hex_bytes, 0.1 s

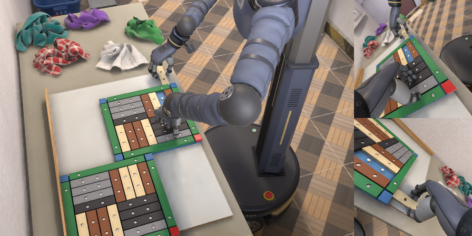R -59 1045 1194, 1 100 0, -95 1 -31, 24, tips 15 27 124, 24 66 125, 6 66 125, -10 40 66, -22 39 59. L -15 1023 886, 4 99 -11, 31 -12 -94, 37, tips 15 -21 124, 24 -73 125, 6 -73 125, -10 -41 62, -21 -40 56. Base. Camera 1810, 0 74 68, 100 0 0

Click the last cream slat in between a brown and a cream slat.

7FE8037B9800800800EC080B8107EE8008008008007EF7ED8008008008028027EF7FE7FD8398008008009F2800800800800800800800800800800800800800800800800800800
